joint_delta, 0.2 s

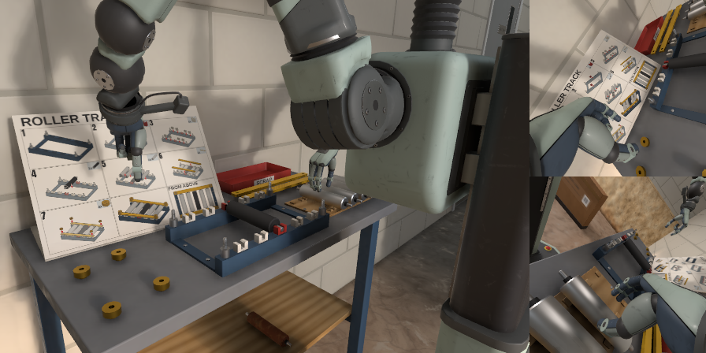R joints 131 54 26 123 20 -23 -114, 368 -185 59, -1 0 -100, 0 100 0, 40, tips 13 13 104, 20 65 106, 6 65 105, -9 34 55. L joints 170 18 -38 129 -27 -15 -56, 400 336 192, 0 -1 -100, -91 42 0, 29, tips 13 -11 104, 12 -67 105, 5 -37 62, -8 -34 55. Torso joints 712. Base. Camera -191 614 375, 67 -68 -29, -71 -71 2

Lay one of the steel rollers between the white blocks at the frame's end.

R497502497497499500495499t500500500i500500500r500500500 Lt500501500i500500500m500500499r500500499 B500500500
